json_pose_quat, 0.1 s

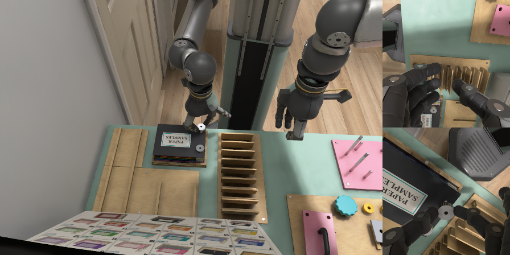R 306 -114 87, -1 2 -100, -77 63 2, 19, tips 0 -20 145, 23 78 145, 0 17 146, -23 89 140. L 353 119 217, 1 0 -100, 98 20 1, 15, tips 0 17 145, 23 -16 147, 0 -15 147, -23 -16 147. Base. Camera 793 0 783, -55 -17 -82, -26 96 -2
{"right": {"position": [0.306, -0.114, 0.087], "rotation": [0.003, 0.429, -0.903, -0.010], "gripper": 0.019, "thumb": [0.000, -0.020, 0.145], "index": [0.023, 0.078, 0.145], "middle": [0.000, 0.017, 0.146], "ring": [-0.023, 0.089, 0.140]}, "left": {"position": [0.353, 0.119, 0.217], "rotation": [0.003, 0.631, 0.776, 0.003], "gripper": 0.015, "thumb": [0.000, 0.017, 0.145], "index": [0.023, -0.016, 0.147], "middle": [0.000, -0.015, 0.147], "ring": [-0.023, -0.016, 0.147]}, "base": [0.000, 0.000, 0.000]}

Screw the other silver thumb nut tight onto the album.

{"right": {"position": [0.306, -0.113, 0.076], "rotation": [0.001, 0.429, -0.903, -0.013], "gripper": 0.005, "thumb": [0.000, -0.013, 0.142], "middle": [0.000, 0.005, 0.142], "ring": [-0.023, 0.090, 0.140]}, "left": {"rotation": [0.003, 0.631, 0.776, 0.004], "middle": [0.000, -0.016, 0.146]}}
